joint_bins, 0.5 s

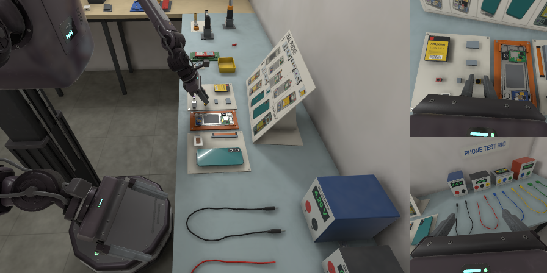R joints 2 102 -93 139 73 -22 -117, 322 -384 223, 88 -15 -46, -20 -98 -7, 110. L joints 52 63 -98 107 -19 -40 -75, 460 249 36, 50 -2 -86, -4 -100 0, 21. Torso joints 816. Base. Camera 412 -585 681, 4 69 -73, 100 -5 0

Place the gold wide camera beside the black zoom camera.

128 128 128 128 128 128 128 255 127 126 129 127 128 126 131 49 128 128 128 128
